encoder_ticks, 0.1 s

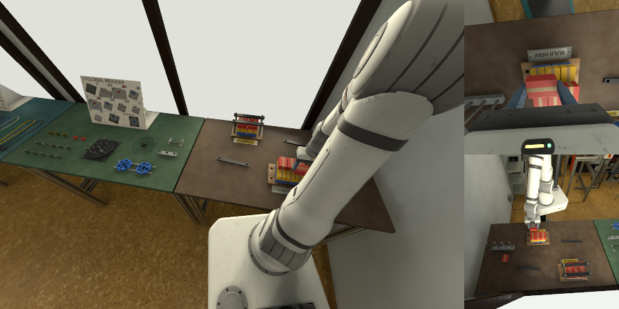R joints 36 13 136 0 31 -20, 342 -206 147, 0 0 -100, 27 96 0, 59. Torso joints 568. Base. Camera -2 143 741, 61 -5 -79, -9 -100 0
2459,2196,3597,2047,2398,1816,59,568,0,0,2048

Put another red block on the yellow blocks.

2459,2206,3599,2047,2386,1816,49,568,0,0,2048
